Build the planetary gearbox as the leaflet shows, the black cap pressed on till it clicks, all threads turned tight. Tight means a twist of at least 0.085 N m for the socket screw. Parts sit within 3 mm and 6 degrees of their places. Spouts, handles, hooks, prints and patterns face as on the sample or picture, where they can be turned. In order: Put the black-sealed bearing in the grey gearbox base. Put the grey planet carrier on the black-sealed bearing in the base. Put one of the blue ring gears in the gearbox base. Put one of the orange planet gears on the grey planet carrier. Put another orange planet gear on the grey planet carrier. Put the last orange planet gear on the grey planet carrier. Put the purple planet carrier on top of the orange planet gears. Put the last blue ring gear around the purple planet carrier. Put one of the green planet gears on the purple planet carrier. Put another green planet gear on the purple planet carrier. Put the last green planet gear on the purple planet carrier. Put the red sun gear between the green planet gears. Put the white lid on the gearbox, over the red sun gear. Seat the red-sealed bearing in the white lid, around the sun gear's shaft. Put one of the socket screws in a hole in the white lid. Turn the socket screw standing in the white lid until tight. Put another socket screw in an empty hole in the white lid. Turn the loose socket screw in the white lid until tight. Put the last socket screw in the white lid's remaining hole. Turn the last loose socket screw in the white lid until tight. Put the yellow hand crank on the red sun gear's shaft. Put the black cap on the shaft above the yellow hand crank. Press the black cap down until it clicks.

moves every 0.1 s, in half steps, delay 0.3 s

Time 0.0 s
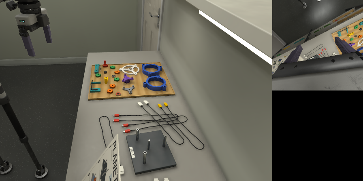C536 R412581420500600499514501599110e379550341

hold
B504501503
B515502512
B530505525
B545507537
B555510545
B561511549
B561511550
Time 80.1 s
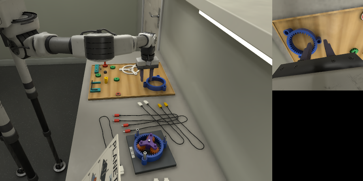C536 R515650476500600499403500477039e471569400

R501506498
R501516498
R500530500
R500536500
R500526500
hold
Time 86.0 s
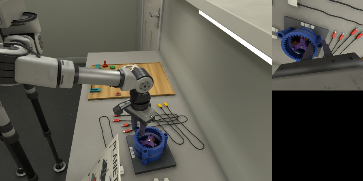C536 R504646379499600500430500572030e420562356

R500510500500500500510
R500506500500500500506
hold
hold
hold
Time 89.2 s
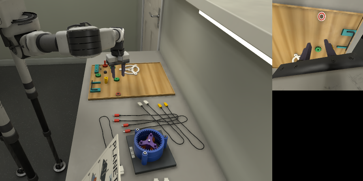C536 R477644477500600500412500453043e462560389

R495516518
hold
hold
hold
R500508500
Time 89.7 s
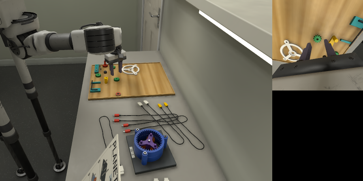C536 R473649490500600500421500439043e471564404

R500520500
R500534500
R500542500e508532506
R500538500e507530508
R500526500
R500512500
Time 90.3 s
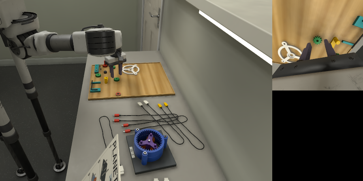C536 R473653490500600500421500439043e472566404

hold
hold
R500500500498500499494
hold
R500500500500500500500
hold
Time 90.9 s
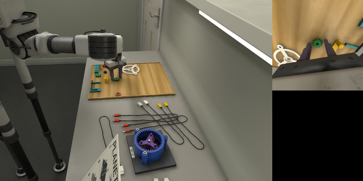C536 R473658491500600500421500439043e473570405

R500500500500500500494
hold
R500500500500500500494
hold
R501500498500500500494
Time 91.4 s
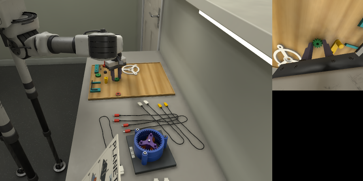C536 R473658491500600500421500439033e473570405

hold
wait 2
R500492500
R499480502
R500460500
R502444496
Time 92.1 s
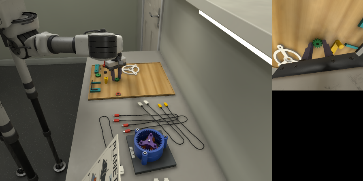C536 R473658490500600500421500439032e473570405

R512434468500504500500
R523434437500508500500
R533452409499510502500
R537474396499510502500
R540490390500510500500
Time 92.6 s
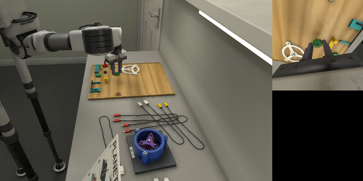C536 R475646486501600500420500440032e470564401

R539494387500510500500
R539496387500510500500
R542496387500510500500
R542496387498510499500e437506443
R539494387498510499500
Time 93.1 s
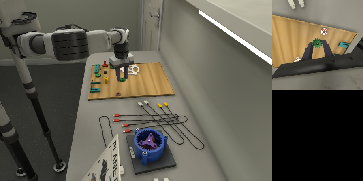C536 R484640459500600500415500448032e454559380

R539494387500510500500
R541494388500510500500
R541494388498510499500
R540494390498510499500
R539494387500510500500
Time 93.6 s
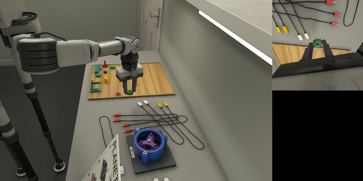C536 R495639431500600500410500455032e438560365

R539496387500510500500
R539494387498510499500
R540494390498510499500
R541494388498510499500
R541496388500510500500
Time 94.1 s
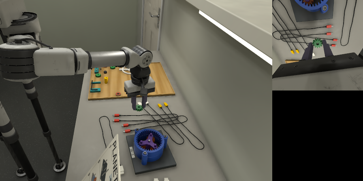C536 R505637402500600500407500464032e428561359

R538500389500510500500
R537508396498510499500
R528520418498508499500
R520530447
R510524476498502499500
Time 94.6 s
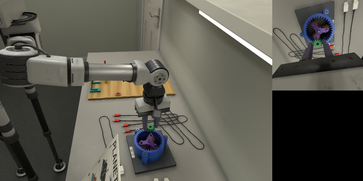C536 R516636373500600501404500472032e427565358

R504512493
hold
hold
hold
R502502501500506500500
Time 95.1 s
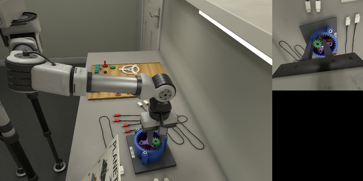C536 R519641364500600500403500475032e430569358

R504506502500518500500
R503508504500522500500
R502508501
R500508500
R498510499
R500510500
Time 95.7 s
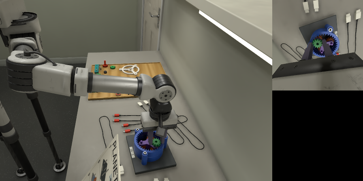C536 R520642364500600499401500485032e430569358

R500508500e499514497
R500506500500500500510e501510498
R500504500500500500504
hold
R500500500
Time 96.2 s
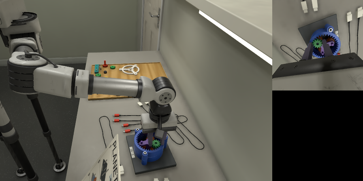C536 R520644364500600499401500486032e431571358

hold
hold
hold
hold
R500494500
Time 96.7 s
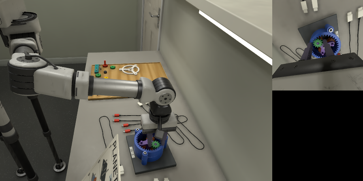C536 R520645364500600499401500486036e431571358

R498488504
R491476527500496500500
R481470555500492500500
R472476587500488500500
R466490604500484500506
R463500613500482500500
R463502613500482500500
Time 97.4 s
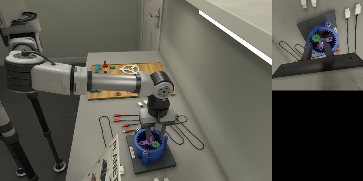C536 R518640369500600499401500483036e429568358

R462504615502482501500
R462504615502482501500
R462504615502480501500e523500512
R462504615502480501500
R463504613502482501500
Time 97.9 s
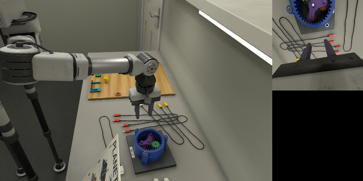C536 R508640397501600499405500469042e428563359

R463504613500482500500
R462504615500482500500
R462504615502482501500
R462504615502482501500
R463504613500482500500
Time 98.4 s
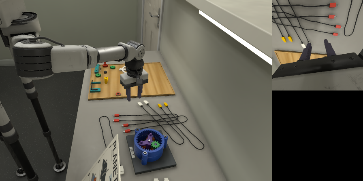C536 R498641427501600499412500453042e436562363

R462502615500482500500
R462502615500482500500
R462504615502482501500e565510571
R461504613502482501500e563514579
R461504613502482501500
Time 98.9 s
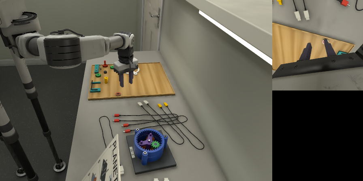C536 R488642456501600499420500440042e452561376

R460504614500482500500
R462504615500482500500
R462504615500482500500
R462504615502482501500
R461504613502482501500
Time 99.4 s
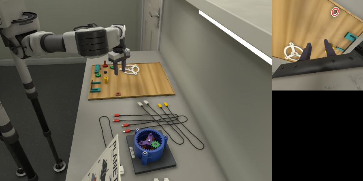C536 R478643485500600500431500428042e468563398

R463506609500482500500
R465508601500484500500
R473510576500488500500
R485512546
R495508520
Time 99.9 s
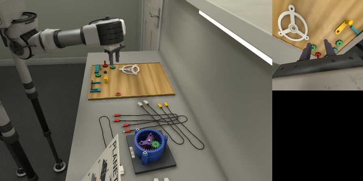C536 R468644514500600499444500417042e478565427

R499504506503500499500
R500500500
hold
hold
hold
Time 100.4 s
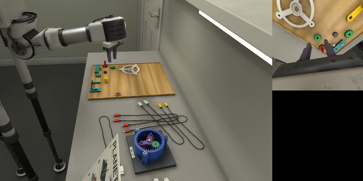C536 R464646526500600500448500414042e479567439

R500514500
R500528500
R500548500
R500556500
R500546500e504532506
R500530500
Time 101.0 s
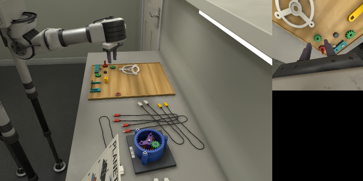C536 R464649526501600500448500414042e479569439

hold
hold
R500500500
R500500500500500500494
hold
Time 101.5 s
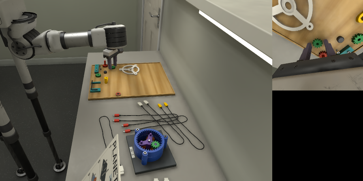C536 R464658526500600500448500414042e480575440

hold
hold
R500500500500500500494
hold
R500500500500500500494
hold
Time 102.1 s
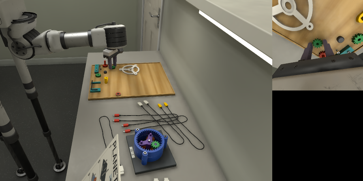C536 R464658526500600500448500414033e480575440

R500500500500500500494
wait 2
R500490500
R500474500
R500448500
R503430495
R514430464500502500500
R525446428500504500500
R534466403500506500500
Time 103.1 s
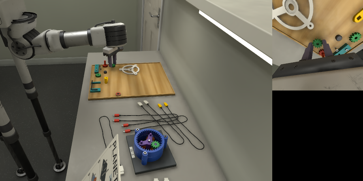C536 R464653526500600500448500414032e479572439

R536484393499508502500
R536494388497508501500
R538496389498508499500
R538494389500506500500
R538494389500506500500e453502398
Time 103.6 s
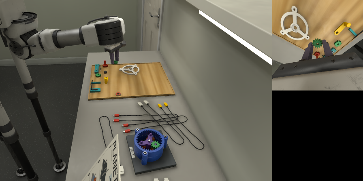C536 R470641508501600501445501417032e476564419

R538496389500508500500e448502404
R538496389498508499500e442496410
R538496389497508501500e440496418
R538494389499506502500
R538496389500506500500
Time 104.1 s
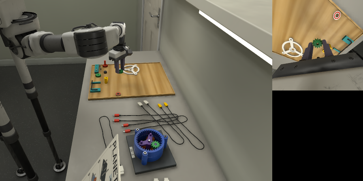C536 R480640479501600501440501420032e465562392

R538496389500508500500
R538496389498508499500
R538494389498508499500
R536494388500508500500
R535496390500506500500
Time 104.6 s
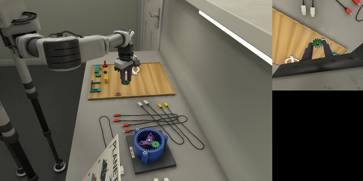C536 R490638451500600500435500424032e448562372

R537496391500506500500
R538496389498508499500
R538494389498508499500
R536494388498508499500
R538496389500506500500e479518485
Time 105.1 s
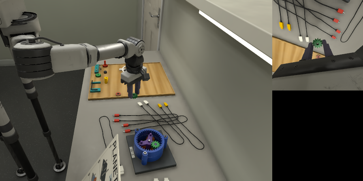C536 R500637423500600500430500428032e434563362

R538498389500506500500
R536502393500508500500
R534508396498508499500
R527520420
R517530448498502499500
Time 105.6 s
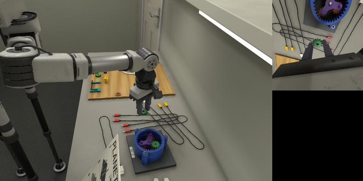C536 R510636394500600501426500433032e428566358

R507524477
R504510493
R500502500
hold
hold
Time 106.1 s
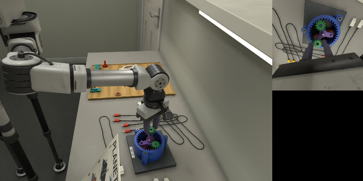C536 R516641376500600500423500436032e428570357

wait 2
R500504500500502500500
R500508500
R500510500500502500500
R500510500
R500510500
R500508500
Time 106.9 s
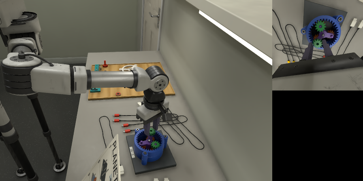C536 R516642376501600500422500437032e428570357

R500508500
R500510500500500500510
R500508500500500500504
hold
hold
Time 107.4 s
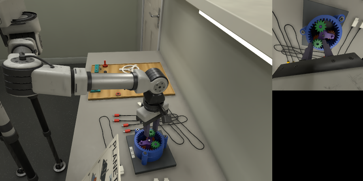C536 R516644376500600500422500437032e428571357

hold
hold
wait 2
R501494498
R498486504
R486476524500498500500
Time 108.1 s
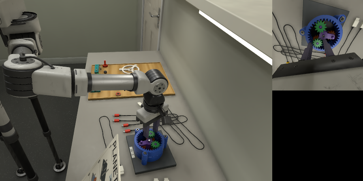C536 R516645376501600500422500437036e428572357

R472472551500494500500
R456480579500490500500
R448492595500488500506
R443500603502488501500
R443504603502488501500
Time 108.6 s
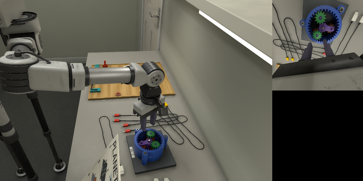C536 R512640383501600500424500435036e426569357

R440504604500488500500
R440506604500488500500e511498505
R443506603502488501500
R443506603501488503500
R443504603501486503500
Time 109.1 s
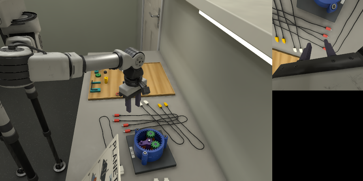C536 R497640409501600499431500427042e424564357

R442504605500486500500
R443504603500488500500
R443506603500488500500
R443506603502488501500
R440506604502488501500
